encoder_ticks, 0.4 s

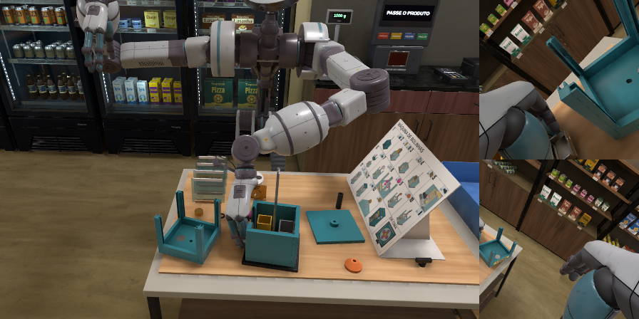R joints 22 83 48 116 89 -100 21, 495 -543 477, 0 0 -100, 100 0 0, 119, tips 21 -14 152, 30 130 154, 6 130 155. L joints 115 15 -107 87 51 -67 72, 818 -89 51, 1 18 -98, -98 18 2, 34, tips 21 -21 153, 21 -95 155, 8 -55 100. Torso joints 458. Base. Camera 1608 -92 764, -87 -1 -50, -2 100 1
2304,2994,2597,3371,3060,914,2292,119,21,-14,152,30,130,154,6,130,155,3356,2217,827,3034,2632,1280,2867,34,21,-21,153,21,-95,155,8,-55,100,458,0,0,2048

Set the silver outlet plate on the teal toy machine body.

2304,2994,2597,3372,3060,914,2293,119,21,-14,152,30,130,154,6,130,155,3364,2221,836,3039,2640,1271,2864,33,21,-22,153,21,-96,154,8,-54,97,458,0,0,2048
